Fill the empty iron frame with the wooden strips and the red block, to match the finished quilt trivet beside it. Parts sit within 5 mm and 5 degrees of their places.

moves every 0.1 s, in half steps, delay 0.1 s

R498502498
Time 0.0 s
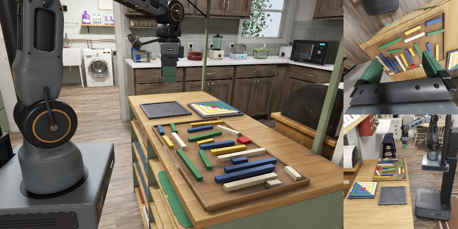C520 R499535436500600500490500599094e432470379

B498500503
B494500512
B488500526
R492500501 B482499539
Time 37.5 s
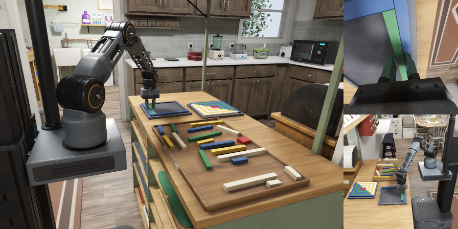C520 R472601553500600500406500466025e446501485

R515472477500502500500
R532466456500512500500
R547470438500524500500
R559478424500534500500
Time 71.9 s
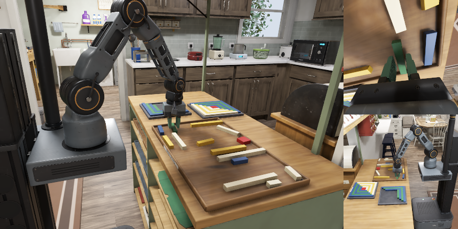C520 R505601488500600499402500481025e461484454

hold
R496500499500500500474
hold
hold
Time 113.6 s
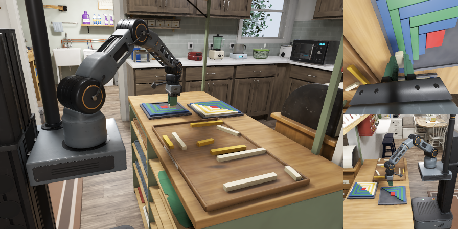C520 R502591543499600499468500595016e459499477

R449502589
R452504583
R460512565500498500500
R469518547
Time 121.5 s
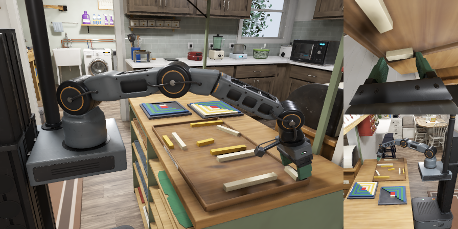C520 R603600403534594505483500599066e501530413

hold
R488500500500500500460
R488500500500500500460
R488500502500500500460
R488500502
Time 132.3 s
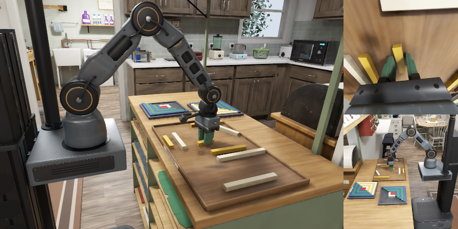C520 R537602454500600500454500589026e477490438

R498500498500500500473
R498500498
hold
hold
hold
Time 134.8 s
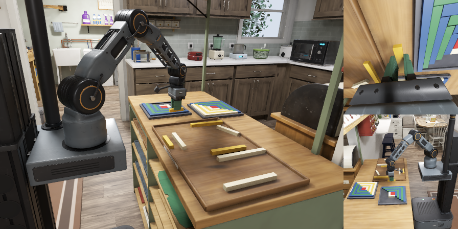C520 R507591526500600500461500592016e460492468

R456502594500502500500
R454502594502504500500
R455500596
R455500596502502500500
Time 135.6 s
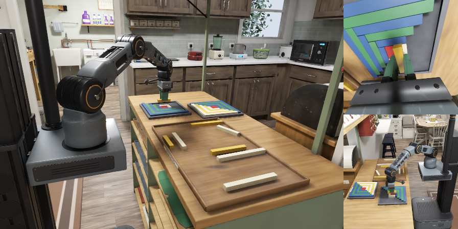C520 R490592566499600499465500594016e455514490

R483518523502502500500
R491518506500502500500
R495512497
hold
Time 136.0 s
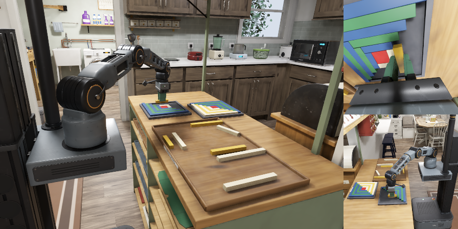C520 R488595572499600499466500594016e454523494

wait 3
R497502492
hold
hold
R497500492
hold
hold
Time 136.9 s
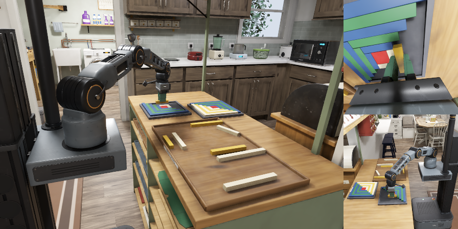C520 R488596572499600499466500594016e454523494

R497514494
R495526493
R494526487
R492516485502500498510
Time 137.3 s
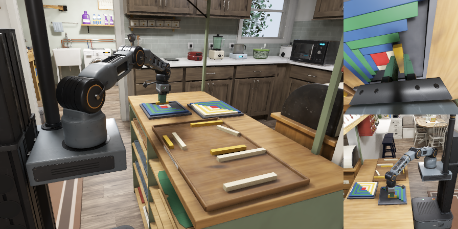C520 R488598572499600499466500594016e454525495

R494508489502500498506
R495504495500500500509
R497502496
R497498494
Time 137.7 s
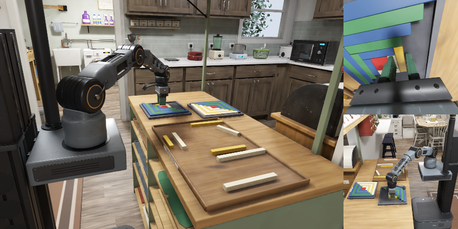C520 R487601570500600500466500594026e454523494

R497486482
R499472470500502500500
R503466445500514500500
R506470422500526500500
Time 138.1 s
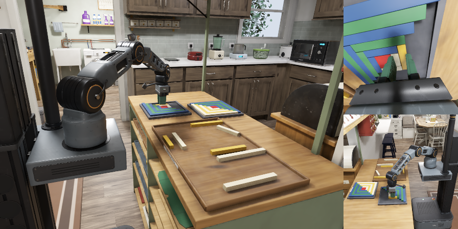C520 R488598568499600500467500594025e454518492

R509478405500532500500
R510486397500534500500
R507494394500536500500
R508498395500538500500
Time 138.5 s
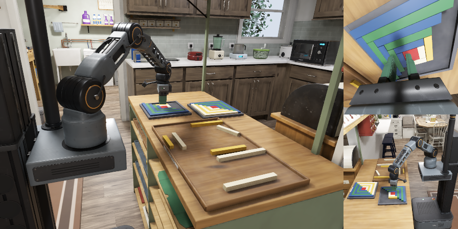C520 R490593549499600500488499599025e453500481

R508500397498538500500
R510502397498536500500
R510502395498536498500
R508500395498536498500
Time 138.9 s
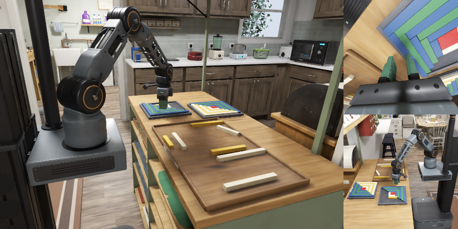C520 R492592527499600501516499599025e453489469

R508500397500536500500
R508500397500536500500
R510502395498536500500
R510502397498536500500
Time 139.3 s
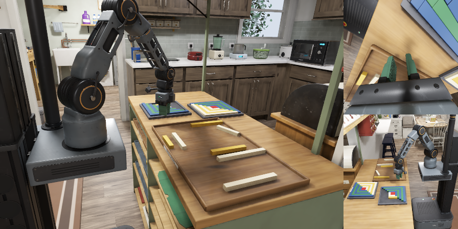C520 R494592505500600501542499591025e452481457

R510500395500536500500
R508500395500536500500
R508500397498536498500
R510502397498536498500
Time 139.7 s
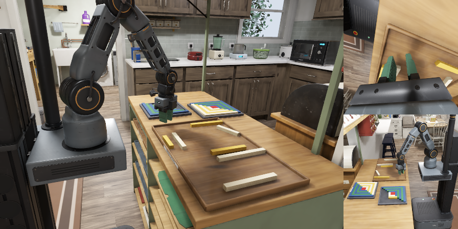C520 R497592482499600501565499576025e451476446

R510502399498536500500
R510504407498536500500
R506510424500536500500
R505516442500534500500
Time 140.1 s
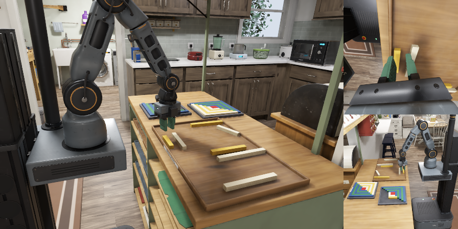C520 R499593461500600501583500556025e450474437

R503520467498530500500
R500518488498524498500
R498510498
R498504498
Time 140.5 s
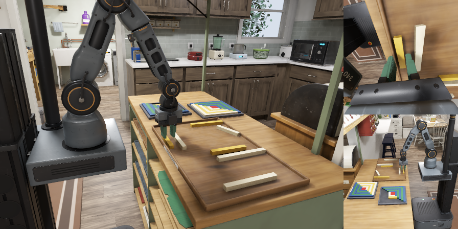C520 R500596453500600501593500536025e452475435

R498502498500500500500
hold
R498504500
R498518500
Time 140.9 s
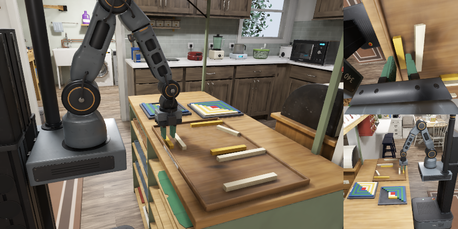C520 R500597453500600501594500535025e453475435

R498532498
R498526498
R498512498
R498504500
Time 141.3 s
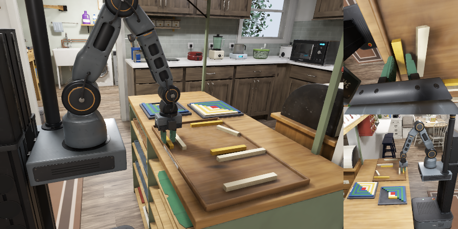C520 R500602453500600500594500535025e457477437

hold
hold
R498502500500500500474
hold
hold
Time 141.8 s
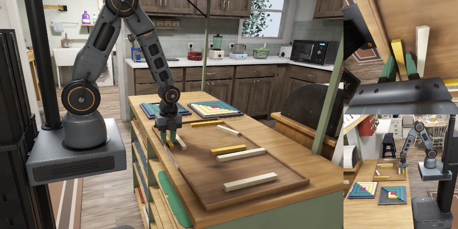C520 R500602453500600500594500535025e457477437

hold
R498502498
hold
R498498498
R498484500
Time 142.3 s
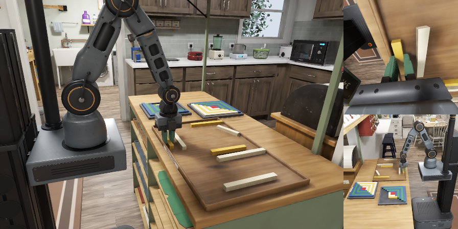C520 R500602453500600500594500535016e457477437

R497466507
R497458529
R499462555
R501474581
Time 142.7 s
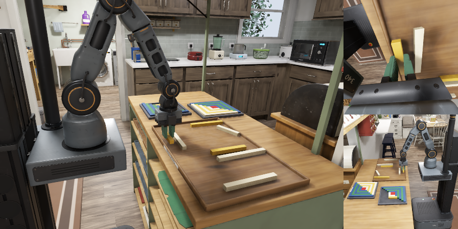C520 R500596456500600500594500535016e452475436

R499484595
R498494604
R499498606502502500500
R498502604
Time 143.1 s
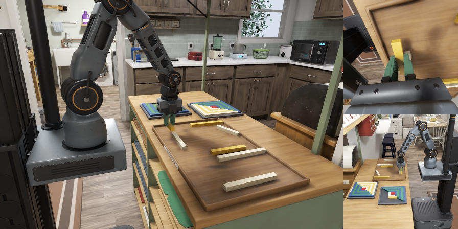C520 R500591475500600500594500535016e451476443

R498502604
R501502605
R500502603
R500502603
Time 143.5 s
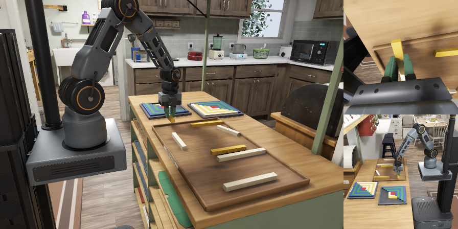C520 R501591498500600500594500534016e454480454

R500502603
R498502604
R498502604
R500502601
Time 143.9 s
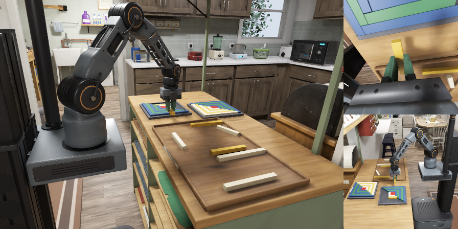C520 R501591521500600500594500534016e457488466

R500502601
R500502603
R498502602
R499504595
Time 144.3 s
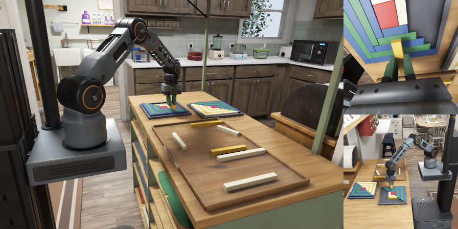C520 R502591543500600500594500534016e458500478

R498506589
R497512571
R496518549500500500500
R496520523
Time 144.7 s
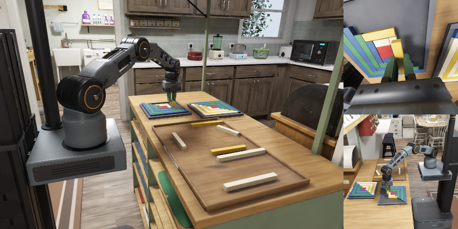C520 R502592563500600500594500534016e460518489

R497518505
R495510495
hold
hold
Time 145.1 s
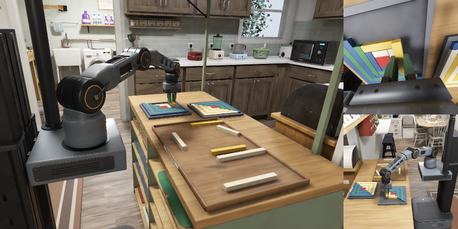C520 R502596567500600500594500534016e460525492

hold
R496514490
R496526490
R494528487
R492518485500502500510
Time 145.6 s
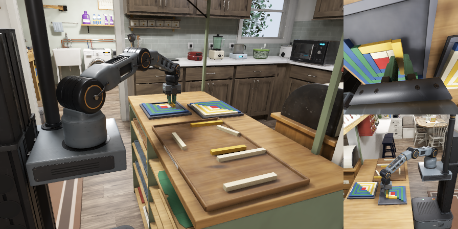C520 R502598566500600500594500534016e461526492

R492508487500502500506
R495504493502500500509
hold
R497498492
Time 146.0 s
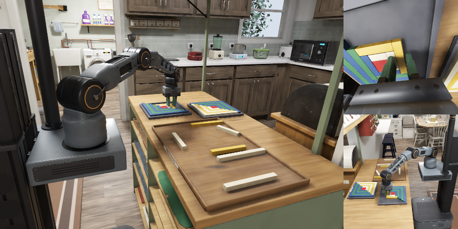C520 R502601565500600500594500533027e461525492

R503486483
R514472471
R533466450500496500500
R550470433500492500500
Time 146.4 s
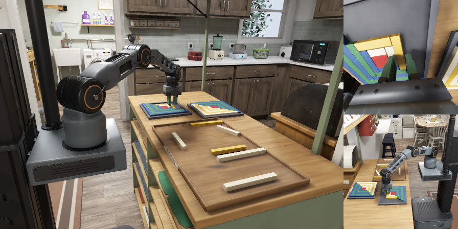C520 R504598563500600501594500533025e461521490

R562478419500490500500
R565486413500488500500
R565494411500488500500
R567498410500488498500
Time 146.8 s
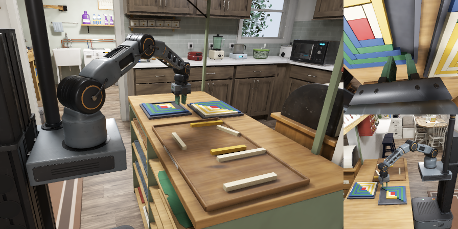C520 R517593547499600501592500540025e466511481

R567500412498488498500
R569500410498488500500
R567500410500488500500
R565500411500488500500
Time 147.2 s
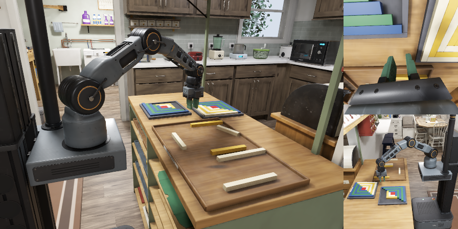C520 R532592528499600500587500549025e473506472

R565502413500490500500
R567502412500490498500
R567500410500488498500
R567500410500488500500
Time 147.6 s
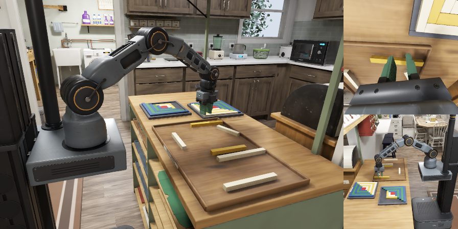C520 R547592509499600501583500556025e480506463

R563502413500488500500
R556506422500488498500
R546510434498488498500
R533516450498490500500
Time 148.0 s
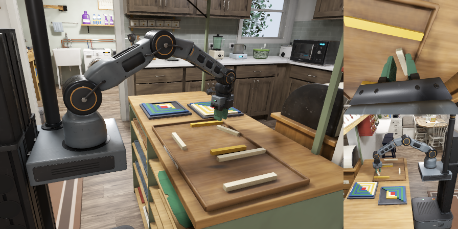C520 R561593491500600501577500563025e487509455

R516518471500490500500
R502516488500492498500
R497510496
hold
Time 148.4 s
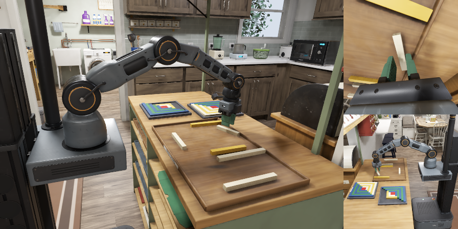C520 R566596484500600500573500569025e490513452

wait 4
R494500499
hold
hold
hold
R493518497
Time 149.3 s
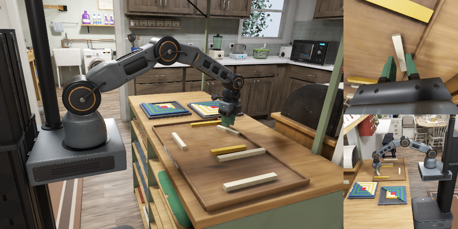C520 R566596485500600500573500569025e490513452

R494534499
R496530499
R496512499
hold
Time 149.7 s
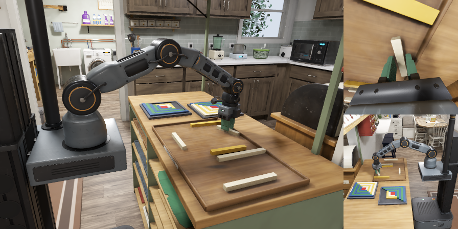C520 R566601485500600500573500569025e491515453

R495500497
R495500497502500500474
hold
R494500499500500500500
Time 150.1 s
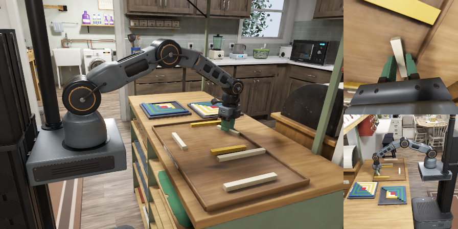C520 R566602485500600500573500569025e491515453

hold
hold
R495500497
R495498497
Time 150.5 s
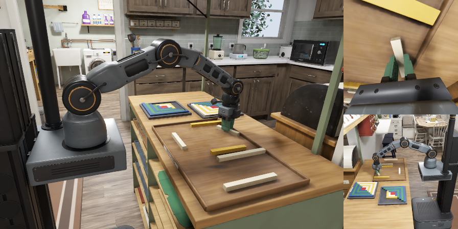C520 R566601485500600500573500569017e491515453

R494482499
R488464504500498500500
R473458523500490500500
R456462541500482500500
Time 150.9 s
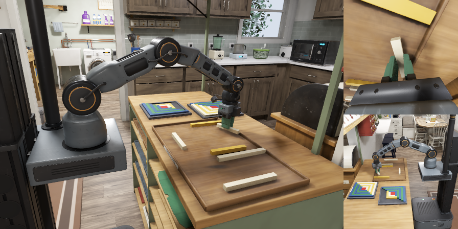C520 R566598485500600500572500569016e490513453

R439472562500476500500
R427482576500474500500
R422494583500472500500
R422498581500474500500
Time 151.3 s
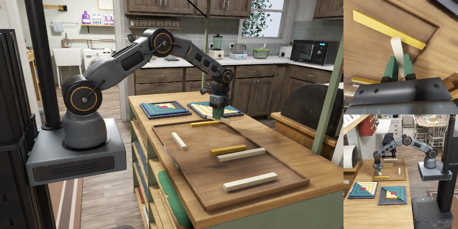C520 R555591498500600500560500580016e483506458

R420500580500474500500
R420500582502472500500
R422502581502474500500
R424500579500474502500
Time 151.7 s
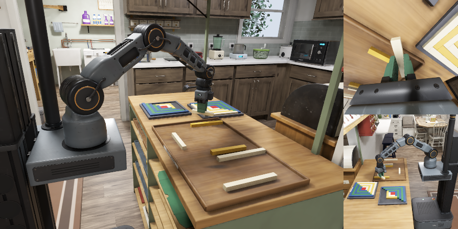C520 R539591516500600500542500591016e475503466

R422500579500474502500
R422500581500474500500
R422502581500474500500
R424502579500472500500
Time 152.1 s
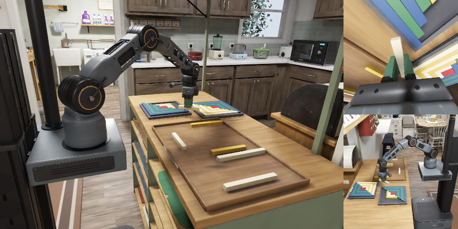C520 R523591534500600500524500597016e468504475

R423502577500472500500
R422500579502474500500
R422500579502474500500
R421502577500474500500
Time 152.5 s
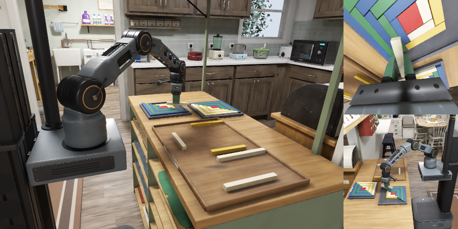C520 R507591552500600500504500600016e462509483

R425504573500474500500
R428506568500472500500
R440510554500472500500
R455516536500474500500
